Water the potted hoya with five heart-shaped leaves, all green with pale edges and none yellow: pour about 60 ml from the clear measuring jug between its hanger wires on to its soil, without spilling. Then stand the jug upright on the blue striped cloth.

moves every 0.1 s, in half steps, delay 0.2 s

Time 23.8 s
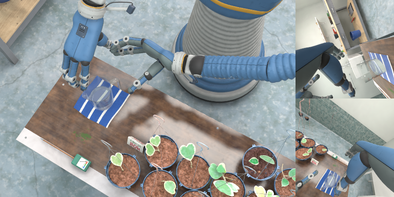C570 R438813400500600500449500414153t526483696i537667699m507668700r478668694e489671501 L460857415410524464537500407154t526517696i537333698m507332699r478332694e619777385

hold
hold
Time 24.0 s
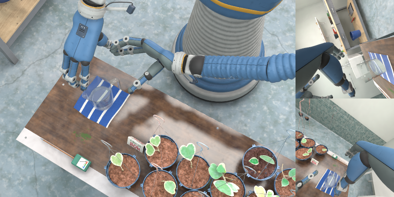C570 R438813400500600500449500414153t526483696i537667699m507668700r478668694e489671501 L460857415410524464537500407154t526517696i537333698m507332699r478332694e619777385

hold
hold
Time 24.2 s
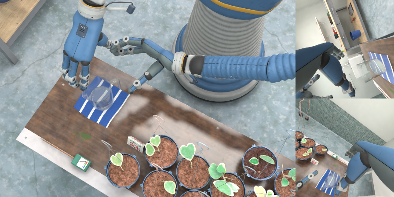C570 R438813400500600500449500414153t526483696i537667699m507668700r478668694e489671501 L460857415410524464537500407154t526517696i537333698m507332699r478332694e619777385

hold
hold
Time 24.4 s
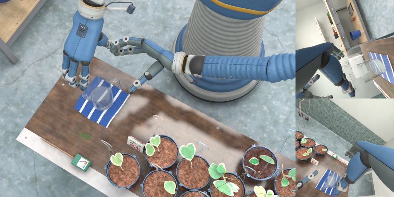C570 R438813400500600500449500414153t526483696i537667699m507668700r478668694e489671501 L460857415410524464537500407154t526517696i537333698m507332699r478332694e619777385

hold
hold
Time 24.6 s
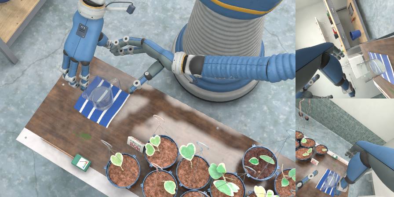C570 R438813400500600500449500414153t526483696i537667699m507668700r478668694e489671501 L460857415410524464537500407154t526517696i537333698m507332699r478332694e619777385

hold
hold
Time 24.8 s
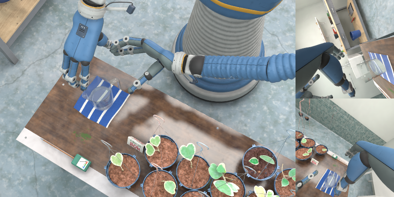C570 R438813400500600500449500414153t526483696i537667699m507668700r478668694e489671501 L460857415410524464537500407154t526517696i537333698m507332699r478332694e619777385

hold
hold
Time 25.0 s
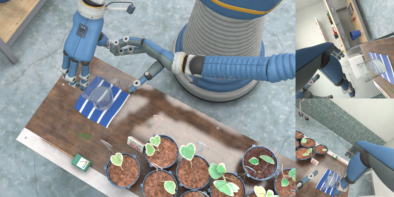C570 R438813400500600500449500414153t526483696i537667699m507668700r478668694e489671501 L460857415410524464537500407154t526517696i537333698m507332699r478332694e619777385

hold
hold
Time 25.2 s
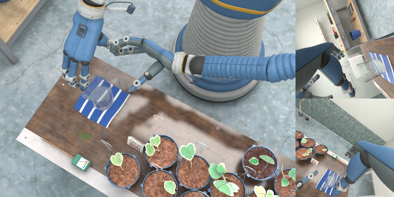C570 R438813400500600500449500414153t526483696i537667699m507668700r478668694e489671501 L460857415410524464537500407154t526517696i537333698m507332699r478332694e619777385

hold
hold
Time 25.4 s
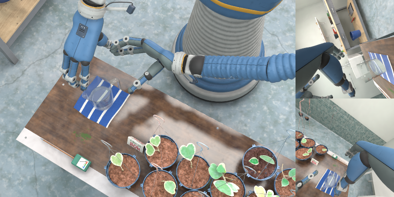C570 R438813400500600500449500414153t526483696i537667699m507668700r478668694e489671501 L460857415410524464537500407154t526517696i537333698m507332699r478332694e619777385

hold
hold
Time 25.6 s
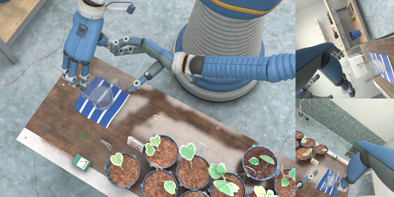C570 R438813400500600500449500414153t526483696i537667699m507668700r478668694e489671501 L460857415410524464537500407154t526517696i537333698m507332699r478332694e619777385

hold
hold
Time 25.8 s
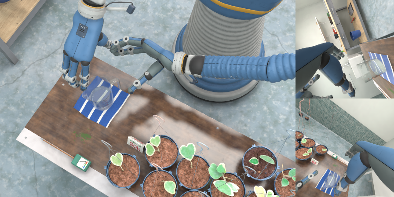C570 R438813400500600500449500414153t526483696i537667699m507668700r478668694e489671501 L460857415410524464537500407154t526517696i537333698m507332699r478332694e619777385

hold
hold
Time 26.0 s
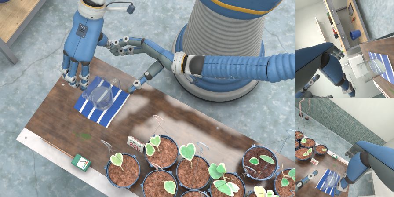C570 R438813400500600500449500414153t526483696i537667699m507668700r478668694e489671501 L460857415410524464537500407154t526517696i537333698m507332699r478332694e619777385

hold
hold
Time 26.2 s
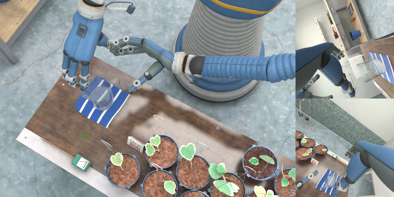C570 R438813400500600500449500414153t526483696i537667699m507668700r478668694e489671501 L460857415410524464537500407154t526517696i537333698m507332699r478332694e619777385

hold
hold
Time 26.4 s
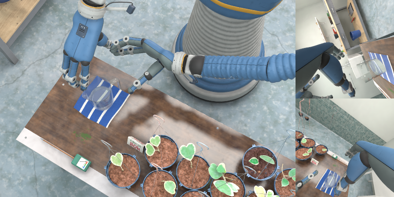C570 R438813400500600500449500414153t526483696i537667699m507668700r478668694e489671501 L460857415410524464537500407154t526517696i537333698m507332699r478332694e619777385

hold
hold
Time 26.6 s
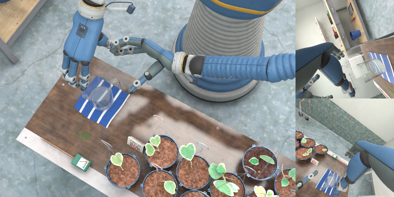C570 R438813400500600500449500414153t526483696i537667699m507668700r478668694e489671501 L460857415410524464537500407154t526517696i537333698m507332699r478332694e619777385

done
